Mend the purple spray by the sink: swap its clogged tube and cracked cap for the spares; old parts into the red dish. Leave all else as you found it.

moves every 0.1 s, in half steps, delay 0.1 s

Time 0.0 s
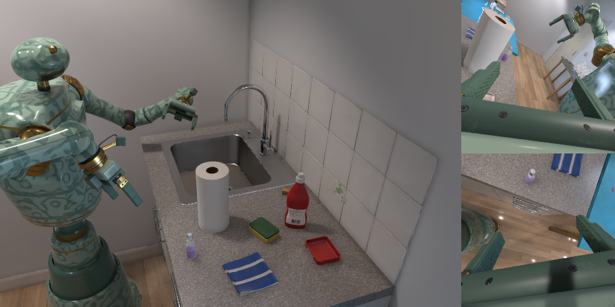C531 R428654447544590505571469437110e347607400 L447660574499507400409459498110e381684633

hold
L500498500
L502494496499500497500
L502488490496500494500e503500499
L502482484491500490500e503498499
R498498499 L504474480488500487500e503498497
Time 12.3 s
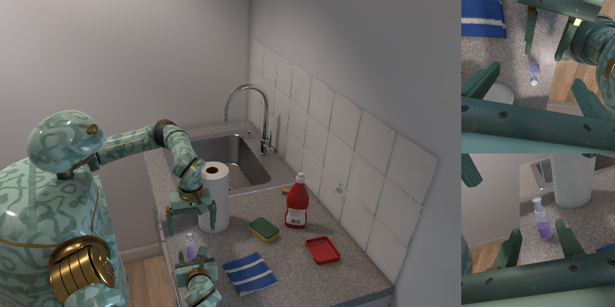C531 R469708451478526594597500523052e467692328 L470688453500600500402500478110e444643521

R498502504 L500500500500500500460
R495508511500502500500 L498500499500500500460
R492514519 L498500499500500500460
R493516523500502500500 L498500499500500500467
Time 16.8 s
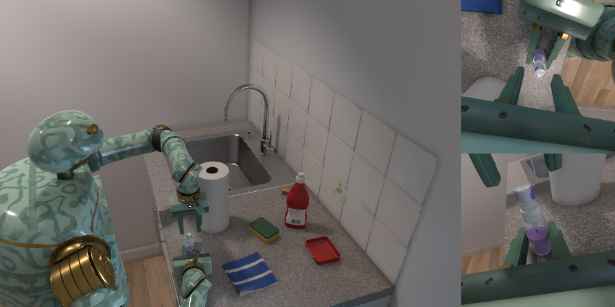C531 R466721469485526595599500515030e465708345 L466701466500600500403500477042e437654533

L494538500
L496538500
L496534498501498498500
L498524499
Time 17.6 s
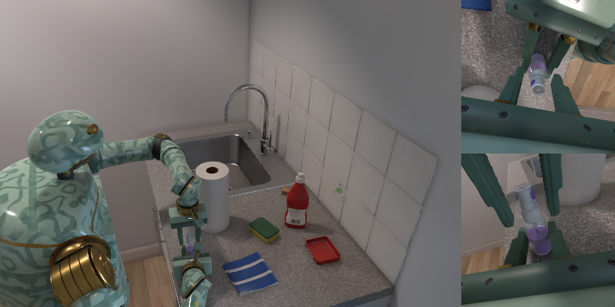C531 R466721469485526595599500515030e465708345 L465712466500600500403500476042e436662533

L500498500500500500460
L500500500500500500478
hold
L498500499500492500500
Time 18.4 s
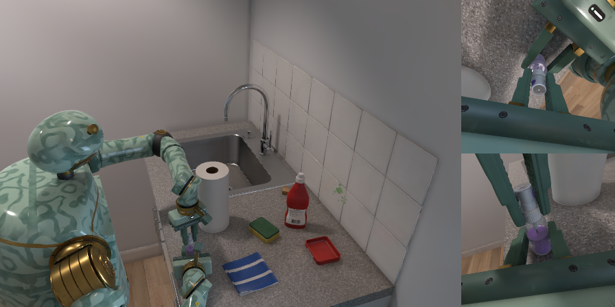C531 R466721469485525596599500516030e465707345 L465712466500600500421500439021e436659533

L498498499502390501500
L498498499502390501500
R500500500 L500498500501392503500
L500498500501392503500
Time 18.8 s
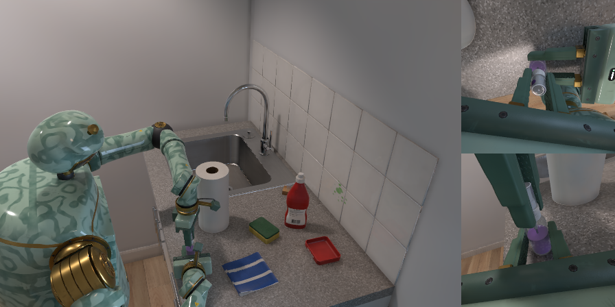C531 R466721469485525596599501515030e465708345 L465712466501600500491500400021e437651533

L500498500501390503500
L500498500501392503500
L498498499501392503500
L498498499501390503500
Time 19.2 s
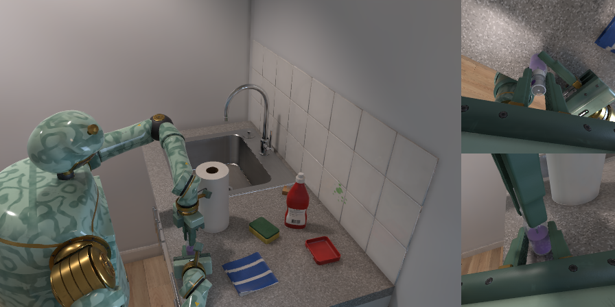C531 R466721469485526595599501515030e465708345 L465712466500600499566499425021e437643532

L500498500501390503500
L500496500501392503500
L498496499501392503500
L498498499501392503500
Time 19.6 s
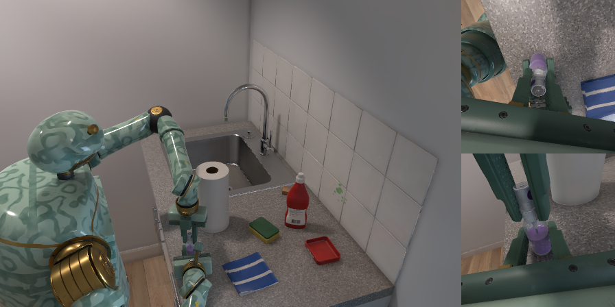C531 R466721469485525596599501515030e465708345 L466712466501600500600499497020e437634530

L498498499500392504500
L498496499500390504500
L498496499501390503500e499466480
L499496497499392502500
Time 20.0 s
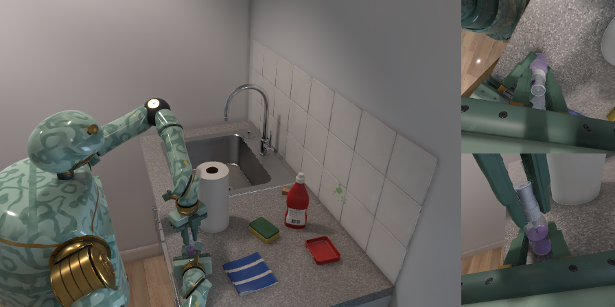C531 R466721469485526595599501516030e465708345 L466712466501600500571499571020e437625526

L499498497498392504500
L499498497498390504500
L499496497498390504500
L499496497497398501512
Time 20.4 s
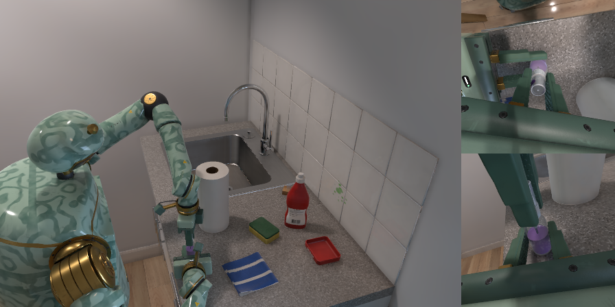C531 R466721469485526595599501516030e465707345 L466712466501600501497499600020e437618521

L499496497497436501500
hold
hold
L500500500500508500500
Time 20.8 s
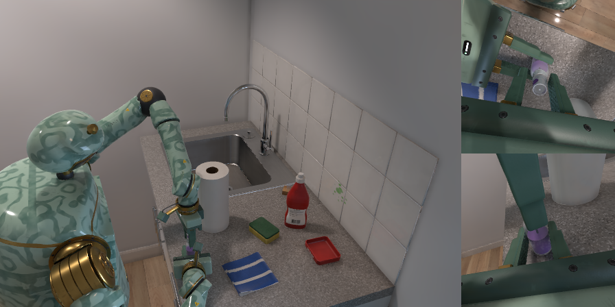C531 R466721469485526595599500515030e465707345 L465711466500600500460500592032e436612516

L498500499500546500500
L498500499500586500500
L499500502501606498500
L499500502499610497500e502540531
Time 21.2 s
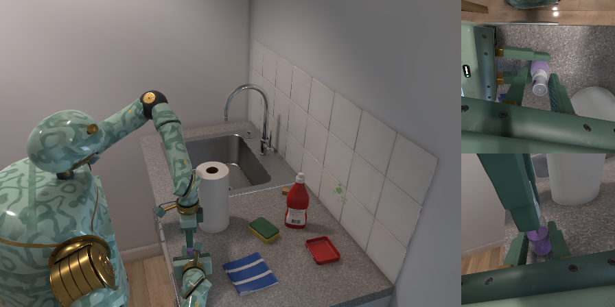C531 R466721469485526595599500515030e465707345 L465711466500600500502500600032e437616520

L497500501498608499500
L497500501500608500500
L500500500501608498500
L500500500499608497500
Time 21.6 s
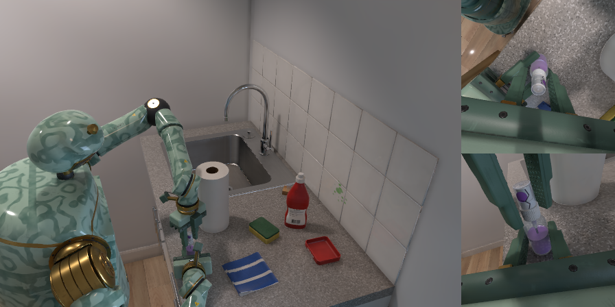C531 R466721469485526595599500515030e465707345 L465711466500600500574500567032e437625526

L499500502499610497500
L497500501501610498500
L498500499501608498500
L498502499500608500500
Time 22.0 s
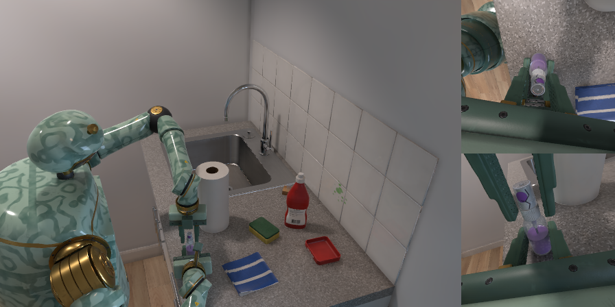C531 R466721469485526595599500515030e465707345 L465711466500600500600500492032e437634530

L500502500500608500500
L500500500498608499500
L498500499499608497500
L497500501499610497500
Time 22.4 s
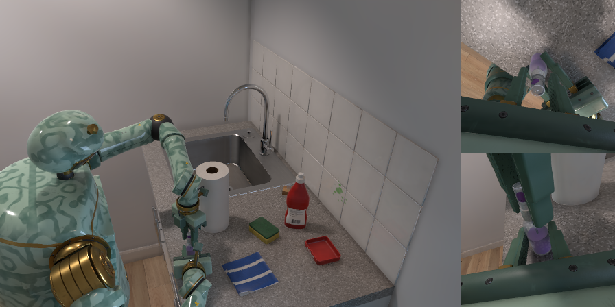C531 R466721469485526595599500515030e465707345 L466711466500600500563500423032e438643532

L497500501498610499500
L500500500498608499500
L500500500499608497500
L498500499499608497500
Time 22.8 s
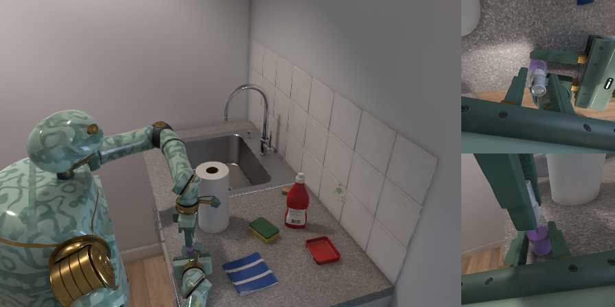C531 R466721469485526595599500515030e465707345 L466711466500600499487499401032e437651533

L498500499501608498500
L500500500500610500500
L500500500498610499500
L498500499498602499500
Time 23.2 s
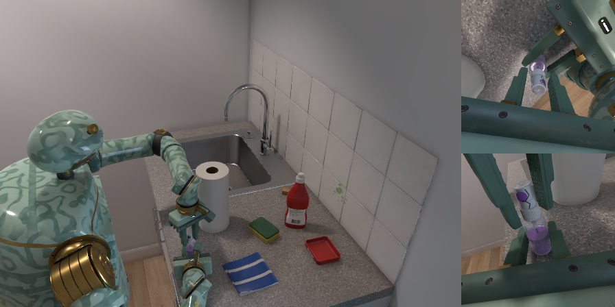C531 R466721469485526595599500515030e465707345 L466711466500600500419500442032e437658533

L498500499501564498500
L500500500500522500500
hold
L500498500500498500468
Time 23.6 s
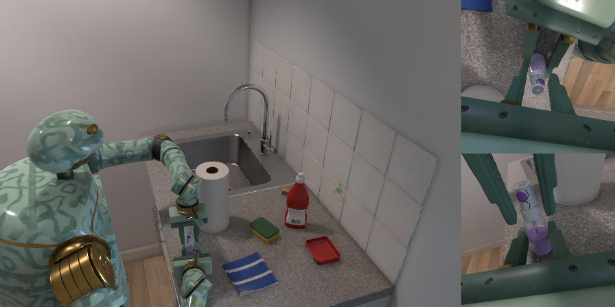C531 R466721469485526595599500515030e465707345 L466711466500600500403500477032e436663533

L498498499
hold
hold
hold
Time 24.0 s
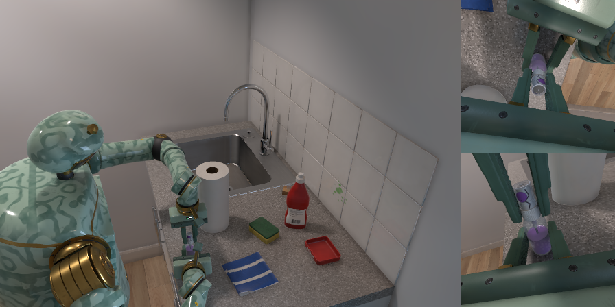C531 R466721469485526595599500516030e465707345 L466711466500600500403500476021e436663533

hold
L498500499500456500500
L498500499502410501500
L498498499502392501500
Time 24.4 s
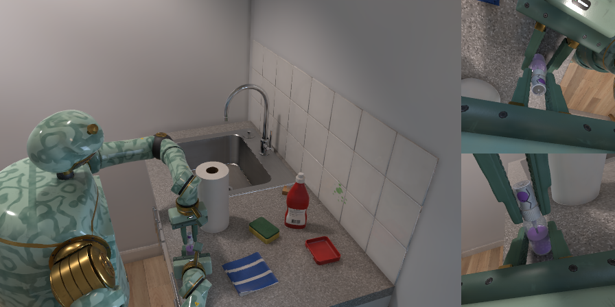C531 R466721469485526595599500516030e465707345 L465711466500600500410500455021e436661533

L500498500502392501500
L500498500501390503500
L498498499501390503500
L498498499502392501500e504468495
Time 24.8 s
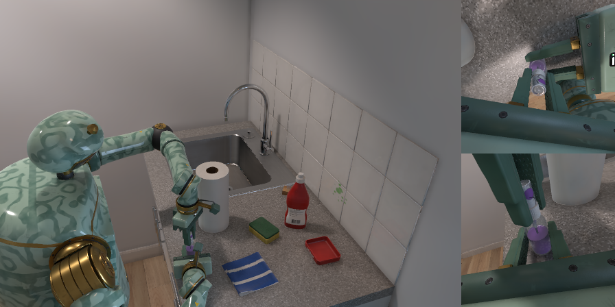C531 R466721469485525596599500515030e465707345 L466711466500600499471500404021e437653533

L498498499502392501500
L500498500501390503500
L500498500501390503500
L498498499501392503500
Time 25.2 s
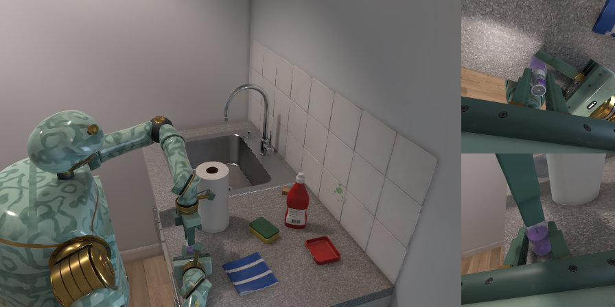C531 R466721469485525596599501515030e465708345 L466711466501600499550499413021e437645533

L498498499501392503500
L498498499501392503500
L500498500501390503500
L498498499500390504500
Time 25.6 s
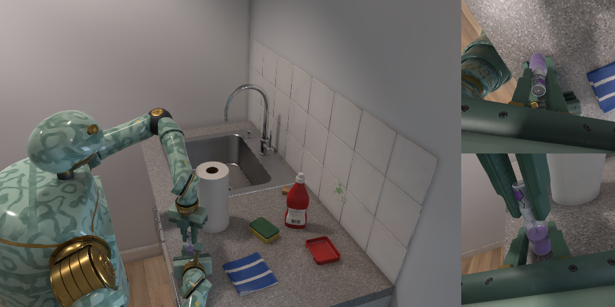C531 R466721469485526595599501515030e465708345 L466711466501600500597499476021e437637531

L498498499500392504500
L498498499500392504500
L499496497499390502500
L499496497499390502500
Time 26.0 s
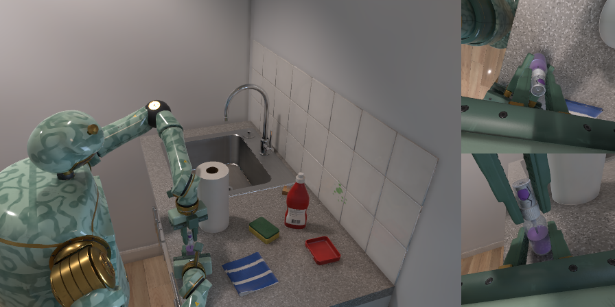C531 R466721469485526595599501515030e465708345 L466711466501600500584499554021e437628527

L499498497498392504500
L499498497498392504500
L499496497499392502500
L499496497497390501500
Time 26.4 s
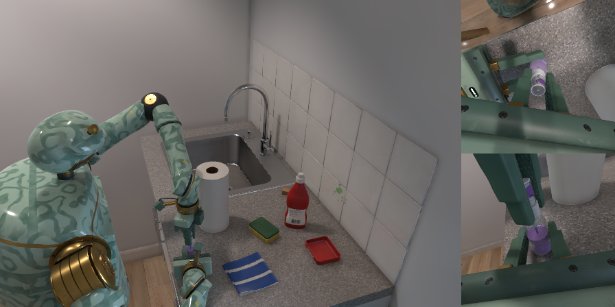C531 R466721469485526595599501515030e465707345 L466711466501600501518499598021e437619522

L499496497497398501500
L499492497497436501500
L499486497
L499472497
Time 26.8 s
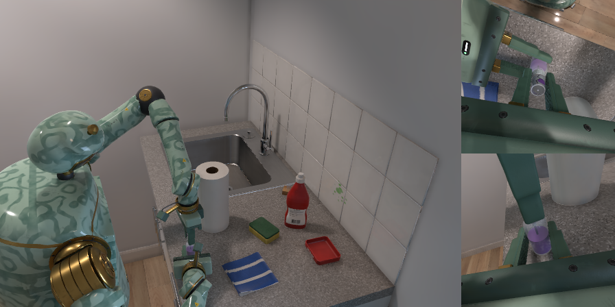C531 R466721469485525596599500515030e465707345 L465710466500600500460500592021e436611516

L499454497
L498440499
L499434502
L499446502
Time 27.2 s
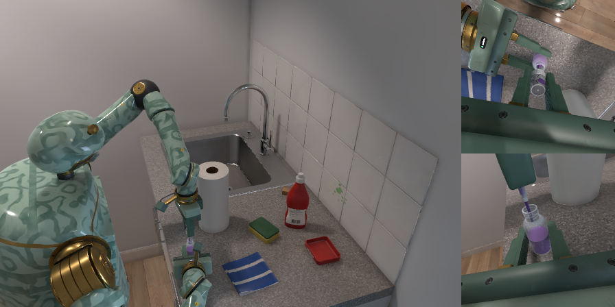C531 R466721469485526595599500515030e465708345 L465700466501600500460501592021e432607517

L500464500
L500482500
hold
hold
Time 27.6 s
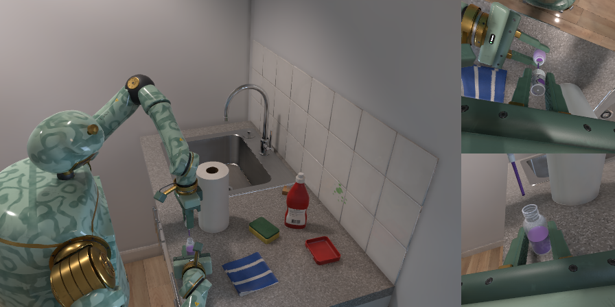C531 R466721469485526595599500515030e465708345 L465693466500600500460500592021e428603518

hold
R498498499500500500512
hold
hold
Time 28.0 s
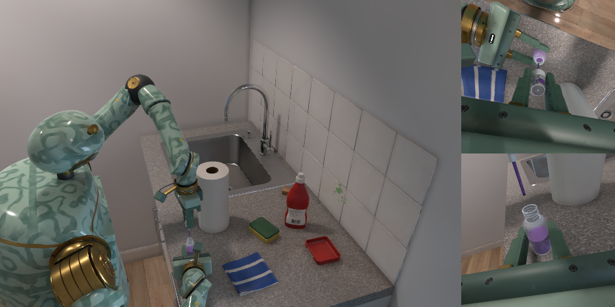C531 R466721469485526595599500515041e465708345 L465693466500600500460500592021e428603518

R500500500
R500496500
R500486500
R500470500
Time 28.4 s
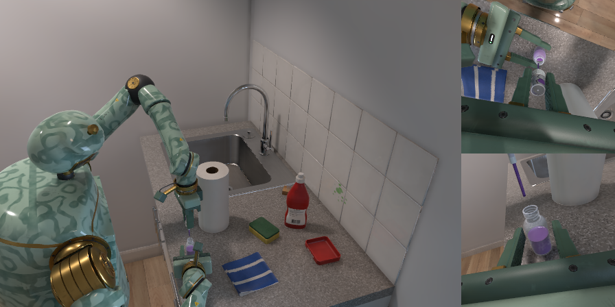C531 R466720469485526595599500515042e465708345 L465693466500600500460500592021e428603518

R500454500500500500497
R501444498
R498440499
R498448499
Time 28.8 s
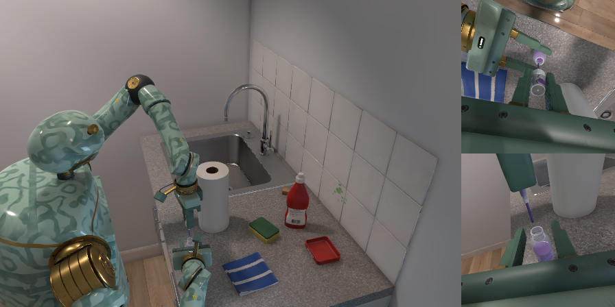C531 R467710469485526595599500515039e466707345 L465693466500600500460500592021e428603518

R500464500
R500480500
R500490500
hold
